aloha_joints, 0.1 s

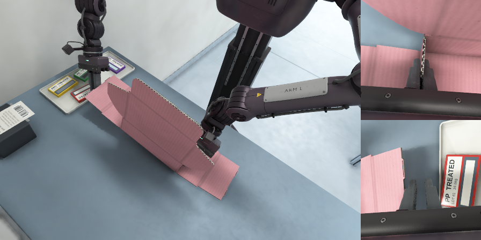R joints 65 84 -108 102 -19 4 -72, 444 -368 56, 43 34 -84, -2 -92 -38, 14. L joints 83 22 -131 101 -22 -44 -25, 485 38 35, 56 -18 -81, -2 -98 20, 2. Torso joints 810. Base. Camera 852 140 732, -57 -23 -79, -52 84 13
[1.441, 0.387, -2.284, 1.765, -0.392, -0.760, -0.428, 0.02, 1.141, 1.470, -1.879, 1.773, -0.325, 0.073, -1.248, 0.12, 0.810, 0.000, 0.000, 0.000]

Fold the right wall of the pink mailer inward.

[1.422, 0.390, -2.282, 1.759, -0.364, -0.784, -0.459, 0.00, 1.164, 1.495, -1.859, 1.821, -0.367, 0.051, -1.233, 0.13, 0.811, 0.000, 0.000, 0.000]
